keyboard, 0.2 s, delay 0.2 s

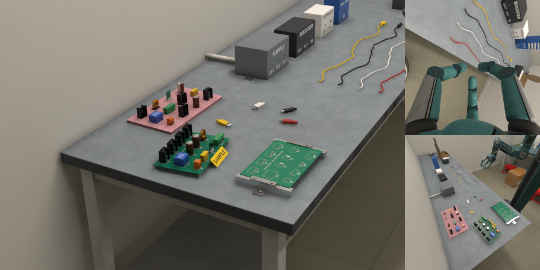R 543 596 1623, -22 75 62, 47 -47 75, 26, tips 0 -22 153, 19 11 153, -19 11 153. Base. Camera 763, -2 47 88, 100 4 0

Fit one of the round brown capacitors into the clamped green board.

> a1 r1 B 39 2 5.7
